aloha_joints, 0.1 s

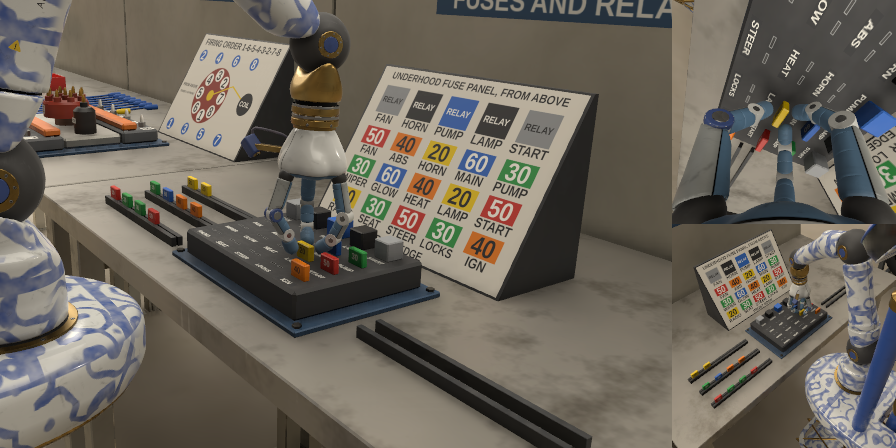R joints 8 12 -6 117 0 53 -13, 417 -88 949, -5 -1 -100, 100 -1 -5, 24, tips 0 -23 146, 15 11 145, -15 11 145. Torso joints 495. Base. Camera -113 -846 1258, 58 76 -29, 80 -60 3
[0.132, 0.215, -0.107, 2.045, 0.002, 0.934, -0.227, 0.17, 0.000, -0.023, 0.146, 0.015, 0.011, 0.145, -0.015, 0.011, 0.145, 0.495, 0.000, 0.000, 0.000]

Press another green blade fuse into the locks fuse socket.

[0.101, 0.164, -0.093, 2.035, -0.005, 0.995, -0.179, 0.21, 0.000, -0.023, 0.147, 0.020, 0.012, 0.146, -0.020, 0.012, 0.146, 0.496, 0.000, 0.000, 0.000]
